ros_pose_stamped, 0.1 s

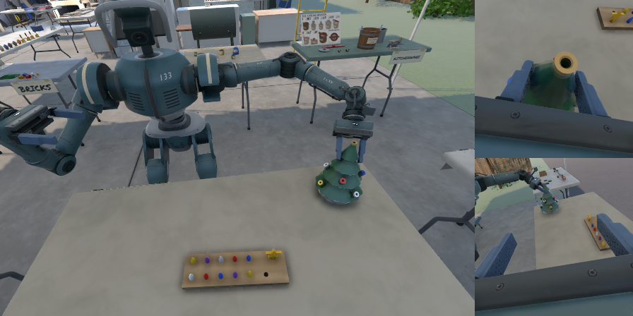R 401 -155 370, 12 98 -14, 99 -12 3, 110. L 427 640 177, 72 -28 -64, -36 -93 0, 55. Base. Camera 922 237 659, -75 6 -66, 11 99 -4
right_pose: {position: {x: 0.4006, y: -0.1550, z: 0.3700}, orientation: {x: -0.557, y: -0.508, z: -0.500, w: 0.427}}
right_gripper: {position: 0.1100}
left_pose: {position: {x: 0.4269, y: 0.6401, z: 0.1767}, orientation: {x: 0.890, y: -0.165, z: 0.417, w: 0.079}}
left_gripper: {position: 0.0550}
base: {forward: 0.0000, left: 0.0000, turn_left: 0.000}

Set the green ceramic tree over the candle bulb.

right_pose: {position: {x: 0.4005, y: -0.1549, z: 0.3700}, orientation: {x: -0.557, y: -0.508, z: -0.500, w: 0.427}}
left_pose: {position: {x: 0.4256, y: 0.6404, z: 0.1752}, orientation: {x: 0.891, y: -0.166, z: 0.415, w: 0.079}}
left_gripper: {position: 0.0453}
